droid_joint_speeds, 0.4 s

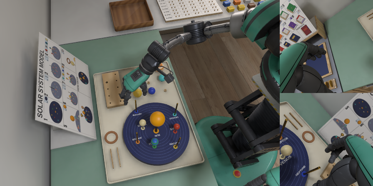R joints 51 41 -31 106 41 -82 26, 588 -203 143, 3 1 -100, 99 16 3, 61, tips 15 3 126, 19 91 127, 4 66 117, -10 40 66, -21 39 59. L joints 71 75 -25 136 81 -100 52, 404 252 320, 0 -1 -100, -100 -1 0, 96, tips 15 12 123, 21 -106 124, 4 -106 125, -12 -107 122, -28 -104 102. Torso joints 203. Base. Camera 717 257 911, -17 -52 -84, -94 34 -2

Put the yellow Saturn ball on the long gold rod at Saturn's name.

[0.00, 0.00, 0.00, 0.00, 0.00, 0.00, 0.00, 0.00, 0.000, -0.007, -0.002, 0.009, 0.014, -0.004, 0.003, 0.036, 0.001, 0.000, 0.000, 0.000, 0.000, 0.000, 0.000, 0.00, 0.00, 0.00, 0.00, 0.00, 0.00, 0.00, 0.00, 0.000, 0.000, 0.000, 0.000, 0.000, 0.000, 0.000, 0.000, 0.000, 0.000, 0.000, 0.000, 0.000, 0.000, 0.000, 0.000, 0.000, 0.000, 0.000]
